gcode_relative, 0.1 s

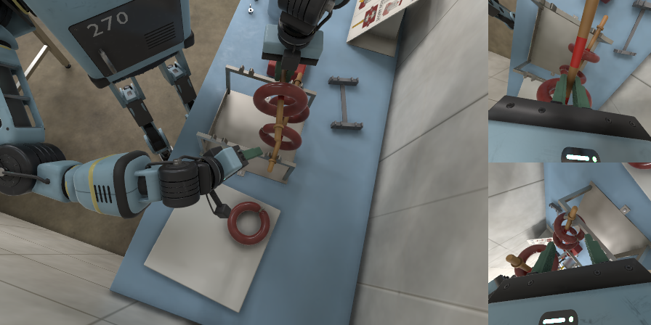R 511 67 233, -4 78 -62, -13 -62 -77, 56. L 408 224 323, -1 0 -100, 63 77 0, 13. Base. Camera 675 -81 851, -25 21 -95, 54 84 4

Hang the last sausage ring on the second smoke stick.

T1 G91 G1 X7.7 Y-7.4 Z-6.8 A-2.4 B-3.1 C0.3 S56.2
T2 G91 G1 X0.0 Y0.0 Z0.0 A0.0 B0.0 C0.0 S0.1
